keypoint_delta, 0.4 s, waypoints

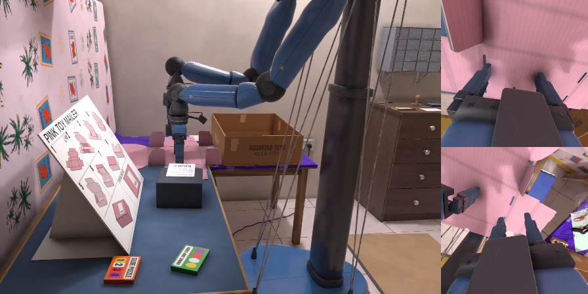R -166 367 1426, 0 100 -2, -70 1 71, 41. L -136 443 1271, 0 100 0, -16 0 99, 93. Base. Camera 467, 1 30 95, 100 -3 0

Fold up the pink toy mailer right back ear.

R565500507559500522441498483 L500511499499500504502500496 B500500500
